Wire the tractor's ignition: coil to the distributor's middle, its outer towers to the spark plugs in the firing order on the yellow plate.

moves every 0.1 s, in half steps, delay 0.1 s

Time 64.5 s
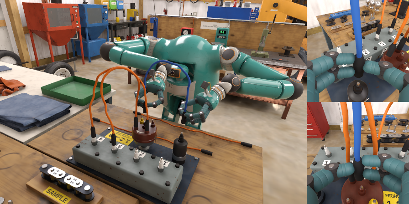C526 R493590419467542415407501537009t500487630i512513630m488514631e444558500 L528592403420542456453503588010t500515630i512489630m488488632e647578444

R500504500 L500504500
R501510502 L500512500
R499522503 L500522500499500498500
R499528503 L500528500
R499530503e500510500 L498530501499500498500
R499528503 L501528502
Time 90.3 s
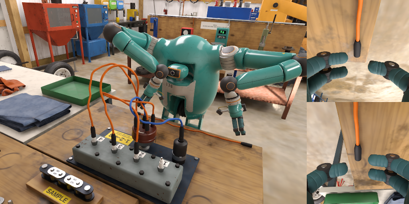C526 R489628492462591519456500410028t500477630i512522630m488522630e450535500 L604629436539590482544499590027t500523629i512478631m488478631e652552447

R496506502 L504508498498500501500
R494514505498502501500 L509516496
R487528510496502502500 L515528493496500502500
R482538513496502502500 L519536489
R477542512496504502500 L523540488495500504500
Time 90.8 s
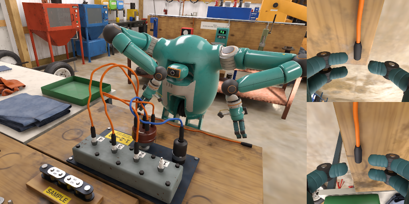C526 R486634494462591518454498411028t500477630i512522630m488522630e449538500 L607634435538590480544502590027t500523629i512478631m488478631e654554448

R479542512495504502500 L521542488495500504500
R485536511 L516536493496500502500
R491530509 L509530496
R495524502 L504524498498500501500
R500520500 L500520500
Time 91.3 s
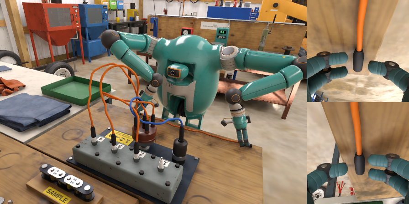C526 R482643496461591516453495412028t500477630i512522630m488522630e447544500 L610644433536590477544505590027t500523629i512478631m488478631e656557450

R500512500 L499514498
R500508500 L500508500
hold
Ri500500501
R500504500500500500500i500500502
Li500499502
Rt500504500i500498502m500496500 Lt500496500i500503502m500504500
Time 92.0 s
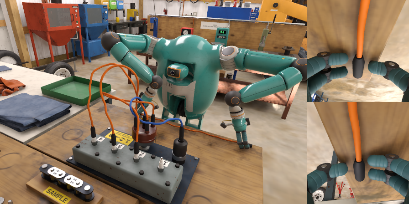C526 R482645496461591515453494412027t500477630i512521629m488522630e447545499 L610645433536590477544506590027t500523629i512479629m488478631e655558449

Rt500505500i500496502 Lt500495500i500504501m500505500
Rm500496501 L501504502m500505500
Rt500503500i500496501m500495500 Lt500497500i500504501m500505500
Rt500503500i500496501m500495500 Lt500497500i500504501m500505500
Rt500503500m500495500 Lt500497500m500505500
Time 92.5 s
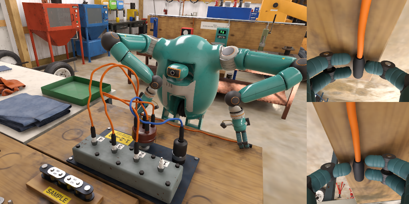C526 R482645496461591515453494412015t500483630i512516629m488515630e447545499 L610645433536591477544506590014t500517630i512484629m488486631e655558449

Rt500503500i500497502m500495500 Lt500497500i500503502m500505500
Rt500503500i500497502m500501500 Lt500502500i500503502m500502500
Rt500498500i500497502m500501500 Li500503502m500500499
Rt500500499i500501501m500499499 Li500504501m500500499
Rt500508494i500496498m500492496 Lt500495498i500501500m500504498
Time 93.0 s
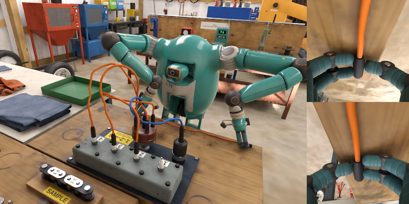C526 R482645496461591515453494412013t500484630i512514629m488514630e447545499 L610645432536591477544506590013t500518630i512488629m488487630e655558449

Rt500517489i500489494m500486492 Lt500486493i500507497m500510495
Rt500520486i500484492m500482489 Lt500480487i500513493m500516491
Ri500485493 Lt500480486i500515492m500518489
R501500502t500520486m500481489 Lt500479486i500516492m500520488
R501496502 L501498502
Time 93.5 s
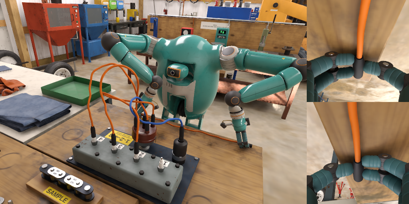C526 R482645496461591516453495412010t500486629i512512629m488514631e447545499 L610645433536590477544506590010t500515629i512488629m488487631e655558449

R501488502i500485492 L501490502i500516491
R502476499t500519486i500486492e503476503 L502478499t500480485m500520487
R500466500t500515489i500489494m500484491 L502466499t500482488i500513492m500518489
R500462500t500514491i500490495m500485492 L500462500t500485490i500511494m500516491
R499464498 L500462500
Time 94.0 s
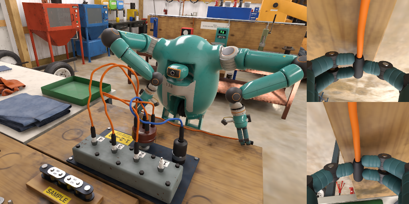C526 R482638496461591515453495412010t500486629i512512629m488513631e447540501 L610639433536590477544505590010t500515630i512488630m488488631e657554451

R500474500t500514490 L500472500
R500484500 L500484500
R500492500 L500494500
L500498500
hold
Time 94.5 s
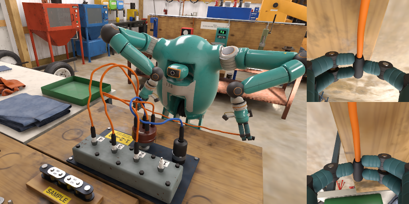C526 R482633496461591516453495412010t500486629i512512629m488513631e446537502 L610634433536590477544505590010t500515630i512488630m488488631e657552452

hold
L499500498501500502500
R500496496497500497500 L496496495502498505500
R500492491494502492500 L490492493504498509500
R502484486488504483500 L482486488508498518500
R502476479483504477500 L473480479510498526500
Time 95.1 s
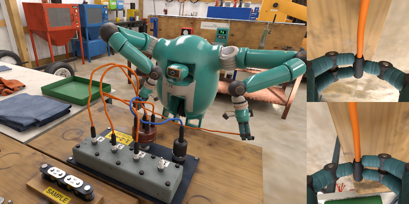C526 R483632494467594512451494413010t500486629i512512629m488513631e443535506 L608633431529594481542505591010t500515630i512488630m488488631e659549454

R503466472475506469500 L464472472512498536500
R504462465470506463500 L457468469517498543500
R504460461469506459500 L453464464519496548500
R504460461470508458500t500514491m500485491e447496596 L451464463518496551500t500485491m500516490
R504458461469508459500 L451464463518496551500
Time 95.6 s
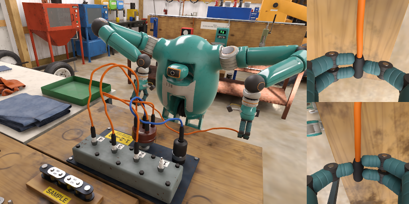C526 R484620483503599485442489419010t500486629i512512629m488513631e427532529 L594623422486599498536507593010t500515630i512489630m488488631e663544460

R504456461468508457500 L452464462518496549500t500484490i500512493m500517489
R503460462468508457500 L453468464519496548500
R502460460468508457500 L451466465518496551500t500483489m500518488
R504460461468508457500 L451466465518496551500m500517488
R504462461469508459500 L452468467517496547500t500485491i500511494m500516490
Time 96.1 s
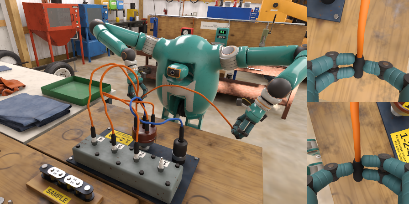C526 R486610473535584458433491426010t500486630i512512629m488513631e419537551 L581614413447584511529506595010t500515630i512489630m488488631e662546459

R503468468475506468500 L459476472515498539500
R502476475480504476500m500485490 L468482477511498530500m500516489
R502480479483504481500e498504514 L471484480509498525500e496544486
R502482479483506481500 L471484480509496525500e499560487
R501476473481512478500 L461480467510494528500e486560478
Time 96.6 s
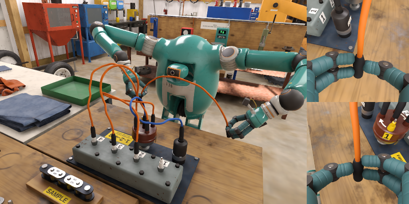C526 R487602465550564441428493431010t500486630i512512629m488513631e417540558 L571609407425564518526503597010t500515630i512489630m488488631e660556454

R501472469480516476500 L445472450509492531500e471562469
R501476469482518480500 L435472444507490525500e459566463
R502482471485520485500 L434480440506488519500t500485490i500511493e452558462
R499480468489524490500 L427478434505486515500t500483488i500513492m500518487
R497476464490528493500m500484490 L419474431503484512500t500484490i500511493m500517488
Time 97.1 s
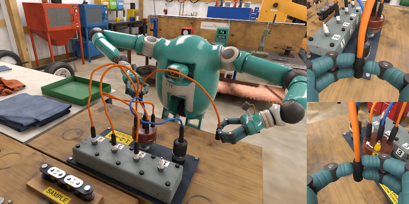C526 R487596456546546424416496446010t500486630i512512629m488513631e415552558 L554601391412545514516501599010t500515630i512489630m488488631e648571444

R499478459492530497500m500485490 L412474432501484508500i500512493
R502482455495530498500 L410480437500484504500t500482488i500514492m500519487
R506484449497524497500 L408484447499486503500t500480486i500515490m500521485
R509488446497520499500 L407488458500488500500
R511492442498516501500 L406492472500490500500
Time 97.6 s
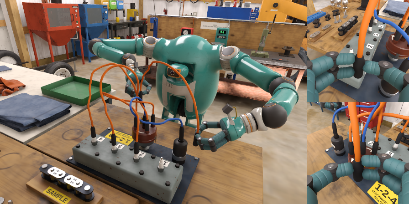C526 R488590442526541413405497470010t500486630i512512629m488513631e416564545 L526596374409541502502501600009t500515630i512489630m488488631e627574434

R513496437498512501500 L409496484
R515500441500506500500 L420502492500496500500
R513504450500504500500 L435504496500496500500t500483489i500512493m500518487e451492489
R508502464 L453502499t500485491i500510494m500516489e467492495
R505502476 L470500501
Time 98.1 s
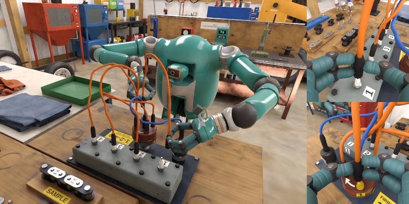C526 R491591428522541411403497475010t500486630i512512629m488513631e421569530 L508596373409541499500501600010t500515630i512489630m488488631e611573430

R503500488 L485500500
hold
hold
hold
hold
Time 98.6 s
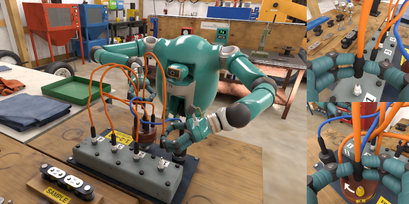C526 R491591427522541411403497475010t500486630i512512629m488513631e422569529 L507596373409541499500501600010t500515630i512489630m488488631e609573430

hold
L500502500
R500506500 L500508500
R498514501e500502500 L501514502
R496524502 L503524501
R495528502 L504532500
R496530502 L503532501
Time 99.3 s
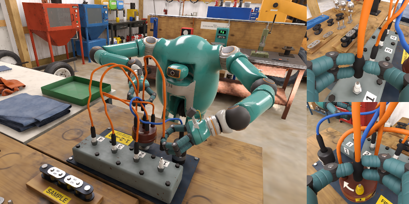C526 R490595428522541411403497475010t500486630i512512629m488513631e421571530 L507601373409541499500501600010t500515630i512489630m488488631e610576430

R498528501 L501530502
R500524500 L500526500
R500524500t500514492m500484489 L500524500
R498522501 L500522500t500486491m500517488
R498522501 L500522500499498498500
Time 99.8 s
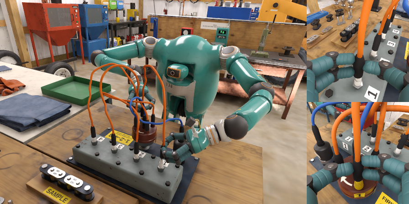C526 R490601428522541411403497475010t500486630i512512629m488513631e422577531 L508607373409541499500501600010t500515630i512489630m488488631e609580431

R500518500 L500520500
R503518501 L500520500
R500524500t500516490i500489494m500483488 L500526500t500484490i500512493m500518487
R499528498504500498500t500518488i500487493m500481486 L500530500t500482488i500513492m500520485
R499524498t500520487i500486492m500479485 L501526497t500480486i500515491m500521484
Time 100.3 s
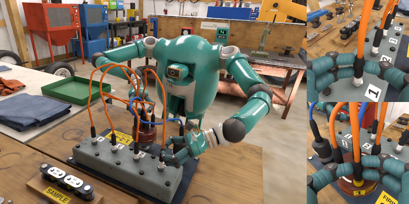C526 R490605428522540411403496475010t500486630i512512629m488513631e422579531 L507611373408540498499501600010t500515630i512489630m488488631e608582431

R500528500 L501530497
R500532500t500520485m500481489 L501534497
R499534498 L501538497t500479484m500519489
R498532496 L501536497
R499528498
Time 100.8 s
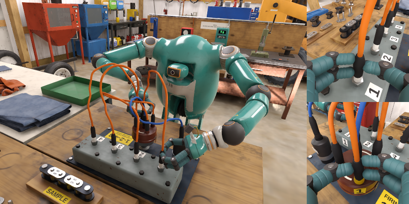C526 R490606428522540411403497475010t500486629i512512629m488514631e423581531 L507612373408540498499501600010t500515630i512489630m488488631e607583432

L501532497
hold
hold
hold
R499522498 L504524498
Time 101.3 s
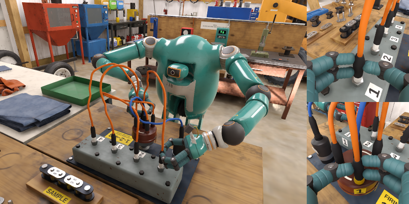C526 R490606428522540411403497475010t500486629i512512630m488514631e423581531 L507612373408540498498501600010t500515630i512489630m488488631e607583432

R499514498e500496500 L504518498
R499510498 L502512499501502497500
R499506498t500515489i500489493m500485492 L502508499t500483489i500512493m500515492
Rt500506497i500496498m500494498 Lt500494497i500504498m500506498
Rt500499500i500501500m500501500 Lt500501500i500499500m500499500
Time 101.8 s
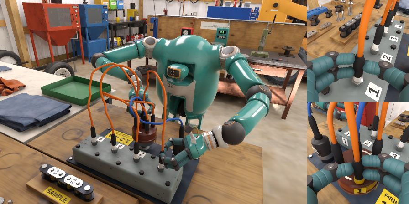C526 R490606428522541412403497475010t500486629i512512630m488514631e422579531 L507612373409541499499501600010t500515630i512489630m488488631e608582431

R499506498t500498500i500502500m500502500 L502508499t500502500i500498500m500498500
Rt500496500i500503500m500504500 Lt500504500i500497500m500496500
Rt500496500i500504500m500505500 Lt500504500i500496500m500495500
Rt500492500i500508500m500506500 Lt500508500i500492500m500492500
Rt500494501i500506501 Lt500504499
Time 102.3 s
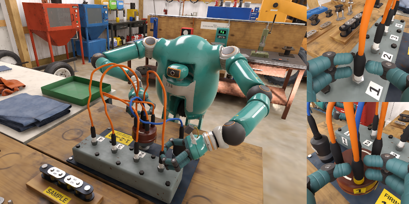C526 R490606427522541412403497475021t500480629i512518630m488519631e422579531 L507612373409541499499501600021t500521630i512483630m488482631e608582431

hold
Rt500499500
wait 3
R500502504 L504502500
R498498510 L509498500
R495488518 L518486501
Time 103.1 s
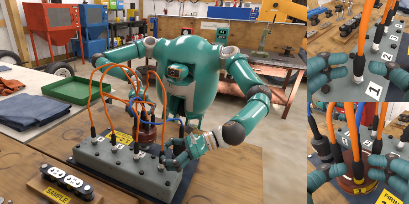C526 R490606429522541411403497475028t500477629i512521631m488522631e422579532 L508612373409541499499501600028t500523629i512478630m488478631e609582432

R494478527 L527476501
R493468538 L543466503
R490464546 L556462503500498500500
R486464552 L573462502
R480470559501498502500 L588466505500498500500
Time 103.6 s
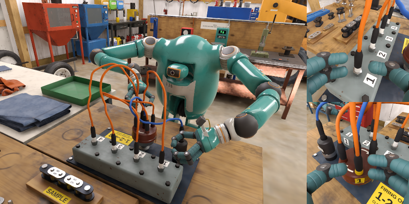C526 R488598438522541411403497475028t500477629i512521631m488522631e418572541 L519603374409541498498501600028t500523629i512478630m488478631e622577433

R464478562503496501500 L594472508501496497500
R446484559504496500500e482436596 L589476513500494496500e582466527
R424490556507494501500e491420607 L581480519500492496500
R413492550509494500500e503414608 L569482522502490495500
R424490536506494499500 L550482519503492492500
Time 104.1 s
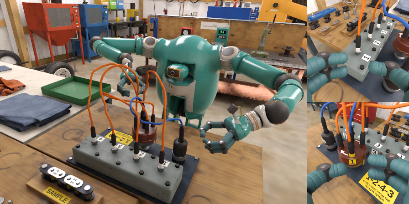C526 R473593454524545414404496471028t500477629i512521631m488522631e415553566 L543596377411544492492501600028t500523629i512478630m488478631e644568441

R443492525506494499500 L531488515503492492500
R450496520507496501500 L523494512502492495500
R452494519507496501500 L523490512502494495500
R454494520507496501500 L524488514501494493500
R456494520507496501500 L517488514501492493500
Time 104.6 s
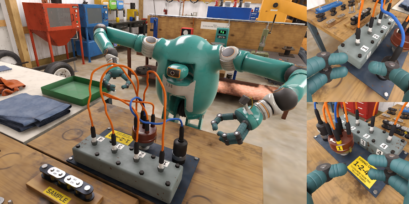C526 R457590462529550418406498466028t500477629i512521631m488522631e418542579 L552592381415550486484501599028t500523629i512478630m488478631e651561446

R461494520507494501500 L515490513502492495500
R462496519507494501500 L515490513502492495500
R464496518507494501500 L514488511501492493500
R470496516507496501500 L513488510501494493500
R481498511504496500500 L508494507
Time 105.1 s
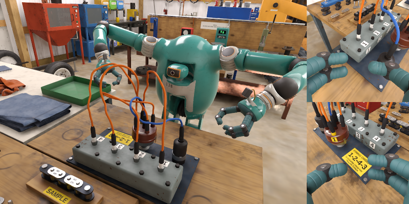C526 R447589467532555423408500461028t500477629i512521631m488522631e420540585 L556589384419555480477501597028t500523629i512478630m488478631e655554450

hold
R498500501 L500502500500498500500
hold
hold
hold
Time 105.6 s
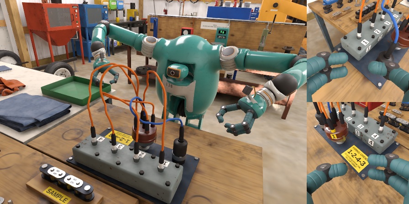C526 R446588467533556424408500460028t500477629i512521631m488522631e420540585 L556589385420556479476501597028t500523629i512478630m488478631e656553450

hold
hold
hold
L500500500
hold
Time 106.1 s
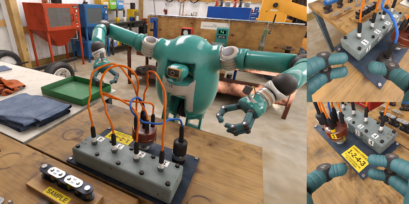C526 R446588467533556424408500460028t500477629i512521631m488522631e420540585 L556589385420556479476501597028t500523629i512478630m488478631e656553450

hold
hold
hold
hold
hold
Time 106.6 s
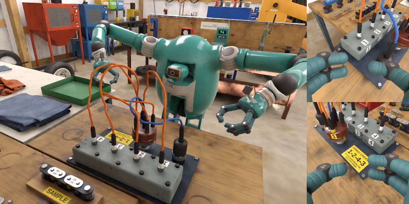C526 R446588467533556424408500460028t500477629i512521631m488522631e420540585 L556589385420556479476501597028t500523629i512478630m488478631e656553450

done
